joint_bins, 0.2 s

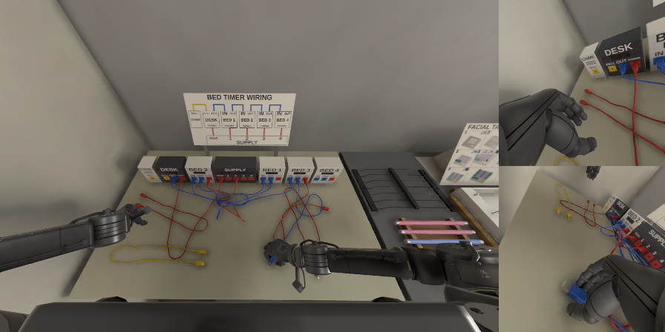R joints 32 54 -97 120 7 -33 46, 254 -86 14, -11 8 -99, 60 80 0, 27, tips 13 19 104, 18 59 105, 4 59 105, -10 59 102, -23 61 92. L joints 82 87 -128 131 13 -64 124, 360 380 133, 10 -10 -99, -71 -71 0, 28, tips 13 -19 104, 17 -60 105, 3 -59 105, -11 -60 102, -23 -62 91. Torso joints 839. Base. Head 0 50. Camera 129 1 705, 64 0 -77, 0 -100 0

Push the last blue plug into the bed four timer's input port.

128 128 128 128 128 128 128 58 127 132 128 128 124 128 128 124 128 128 124 128 127 124 128 128 128 128 128 128 128 128 87 128 128 128 128 128 128 128 128 128 128 128 128 128 128 128 128 128 128 128 128 128
